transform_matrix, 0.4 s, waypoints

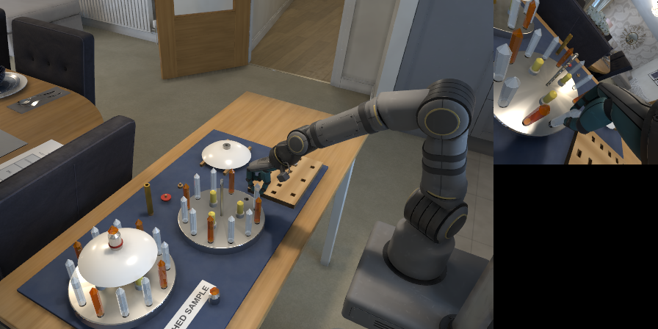R 483 20 928, 0 0 -100, 100 -4 0, 5, tips 13 27 104, 13 52 105, 5 38 53. Base. Camera 143 774 1607, 36 -72 -59, -88 -47 4
matrix: 0.042 0.999 0.001 0.483 0.999 -0.042 0.000 0.020 0.000 0.001 -1.000 0.928; gripper: 0.005; thumb: 0.013 0.027 0.104; index: 0.013 0.052 0.105; middle: 0.005 0.038 0.053
base: 0.000 0.000 0.000

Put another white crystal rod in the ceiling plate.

matrix: 0.041 0.999 0.001 0.483 0.999 -0.041 0.000 0.020 0.000 0.001 -1.000 0.923; gripper: 0.000; thumb: 0.014 0.035 0.102; index: 0.014 0.045 0.103; middle: 0.005 0.037 0.054
